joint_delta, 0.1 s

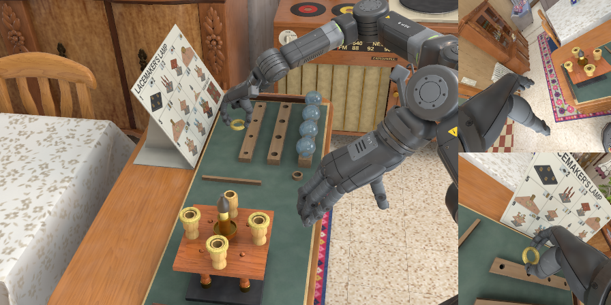R joints 91 72 -103 94 56 -55 61, 516 -467 110, 1 0 -100, 91 -42 1, 38, tips 15 19 124, 24 73 126, 6 73 125, -10 42 57, -22 41 51. L joints 116 59 -67 116 90 -104 57, 379 244 433, 0 0 -100, -100 0 0, 96, tips 15 12 123, 21 -106 124, 4 -106 125, -13 -107 122, -28 -104 102. Torso joints 363. Base. Camera 545 818 994, 0 -79 -61, -100 4 -6

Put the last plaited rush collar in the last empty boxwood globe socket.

R521460503551488440557485t501508499i500496499m500496499r500500500l501499500 L499501500501500501500500 B500500500
